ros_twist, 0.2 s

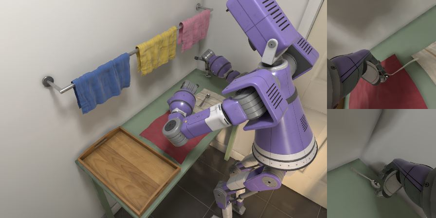R 552 -433 61, 2 -6 -100, 24 -97 6, 36, tips 15 21 124, 24 73 125, 6 73 125, -10 40 66. L 461 60 73, -14 -1 -99, -99 -7 14, 0, tips 15 -35 124, 23 -49 125, 6 -49 125, -10 -43 56. Base. Camera -116 832 972, 49 -55 -68, -76 -65 -2

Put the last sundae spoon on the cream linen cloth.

right_twist: {linear: {x: 0.030, y: -0.048, z: -0.062}, angular: {x: 0.06, y: 0.03, z: -0.31}}
right_gripper: {position: 0.036}
right_thumb: {thumb_x: 0.000, thumb_y: 0.000, thumb_z: 0.000}
right_index: {index_x: 0.000, index_y: 0.000, index_z: 0.000}
right_middle: {middle_x: 0.000, middle_y: 0.000, middle_z: 0.000}
right_ring: {ring_x: 0.000, ring_y: 0.000, ring_z: 0.000}
left_twist: {linear: {x: 0.000, y: 0.000, z: 0.000}, angular: {x: 0.00, y: 0.00, z: 0.00}}
left_gripper: {position: 0.000}
left_thumb: {thumb_x: 0.000, thumb_y: 0.000, thumb_z: 0.000}
left_index: {index_x: 0.000, index_y: 0.000, index_z: 0.000}
left_middle: {middle_x: 0.000, middle_y: 0.000, middle_z: 0.000}
left_ring: {ring_x: 0.000, ring_y: 0.000, ring_z: 0.000}
cmd_vel: {linear: {x: 0.000, y: 0.000}, angular: {z: 0.00}}
